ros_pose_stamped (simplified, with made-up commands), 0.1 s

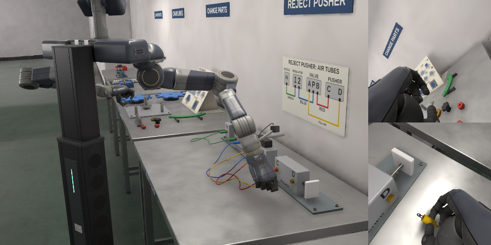R 150 -684 43, 41 12 -90, -49 -81 -33, 0, tips 17 37 105, 19 58 107, 7 45 62, -10 43 56, -22 41 51. L 450 320 193, 61 0 -79, -75 31 -58, 11, tips 17 -29 106, 17 -65 107, 6 -43 74, -10 -40 66, -22 -39 60. Base. Camera -1034 -1298 631, 74 62 -25, 63 -77 -4
right_pose: {position: {x: 0.1500, y: -0.6836, z: 0.0428}, orientation: {x: -0.933, y: 0.285, z: -0.184, w: 0.122}}
right_gripper: {position: 0.0000}
right_thumb: {thumb_x: 0.0174, thumb_y: 0.0371, thumb_z: 0.1046}
right_index: {index_x: 0.0187, index_y: 0.0576, index_z: 0.1070}
right_middle: {middle_x: 0.0065, middle_y: 0.0448, middle_z: 0.0624}
right_ring: {ring_x: -0.0101, ring_y: 0.0425, ring_z: 0.0562}
right_little: {little_x: -0.0217, little_y: 0.0414, little_z: 0.0510}
left_pose: {position: {x: 0.4500, y: 0.3199, z: 0.1927}, orientation: {x: -0.555, y: 0.766, z: -0.191, w: 0.262}}
left_gripper: {position: 0.0108}
left_thumb: {thumb_x: 0.0175, thumb_y: -0.0285, thumb_z: 0.1064}
left_index: {index_x: 0.0175, index_y: -0.0653, index_z: 0.1075}
left_middle: {middle_x: 0.0060, middle_y: -0.0434, middle_z: 0.0737}
left_ring: {ring_x: -0.0101, ring_y: -0.0400, ring_z: 0.0664}
left_little: {little_x: -0.0216, little_y: -0.0394, little_z: 0.0599}
base: {forward: 0.0000, left: 0.0000, turn_left: 0.000}

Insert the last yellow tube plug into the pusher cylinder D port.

right_pose: {position: {x: 0.1603, y: -0.6897, z: 0.0429}, orientation: {x: -0.932, y: 0.303, z: -0.140, w: 0.139}}
right_gripper: {position: 0.0005}
right_thumb: {thumb_x: 0.0207, thumb_y: 0.0584, thumb_z: 0.0904}
right_index: {index_x: 0.0237, index_y: 0.0347, index_z: 0.0902}
right_middle: {middle_x: 0.0065, middle_y: 0.0449, middle_z: 0.0623}
right_ring: {ring_x: -0.0106, ring_y: 0.0421, ring_z: 0.0566}
right_little: {little_x: -0.0210, little_y: 0.0405, little_z: 0.0517}
left_pose: {position: {x: 0.4504, y: 0.3201, z: 0.1924}, orientation: {x: -0.555, y: 0.766, z: -0.192, w: 0.261}}
left_thumb: {thumb_x: 0.0174, thumb_y: -0.0287, thumb_z: 0.1063}
left_index: {index_x: 0.0173, index_y: -0.0648, index_z: 0.1074}
left_middle: {middle_x: 0.0061, middle_y: -0.0428, middle_z: 0.0738}
left_ring: {ring_x: -0.0101, ring_y: -0.0399, ring_z: 0.0664}
left_little: {little_x: -0.0214, little_y: -0.0394, little_z: 0.0599}
